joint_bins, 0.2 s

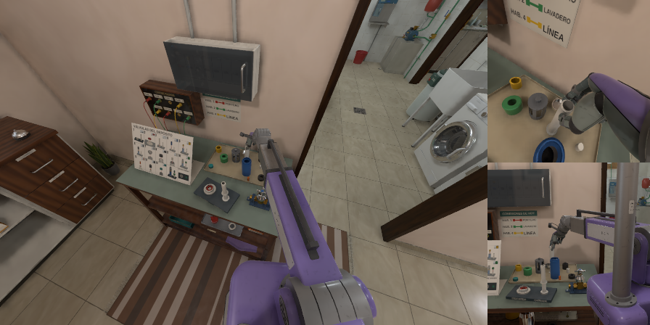R joints -12 88 127 5 -46 23, 762 202 176, 4 34 -94, 99 -11 0, 21, tips 15 28 122, 24 64 123, 6 65 122, -8 29 69, -17 31 60. Torso joints 661. Base. Head 4 49. Camera 34 177 864, 65 4 -76, 7 -100 0

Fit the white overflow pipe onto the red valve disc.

128 135 127 129 121 127 17 128 128 128 128 128 128 128 128 128 128 128 126 128 128 127 128 128 128 128 128 128
